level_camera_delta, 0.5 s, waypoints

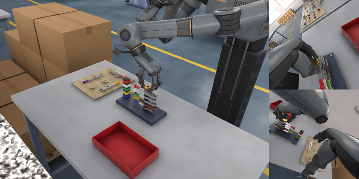R 61 366 1013, 0 100 0, -79 0 -61, 96, tips 17 -13 122, 29 106 123, 6 107 125, -18 107 121. L 62 487 769, -1 100 -1, -85 0 53, 23, tips 16 -25 123, 25 -66 125, 6 -65 124, -14 -42 56. Base. Camera 619, 1 55 84, 100 -2 0

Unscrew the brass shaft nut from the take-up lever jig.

R500500499t500500500 L497499501500546500510t500504499i500496499m500495499r500500500 B500500500
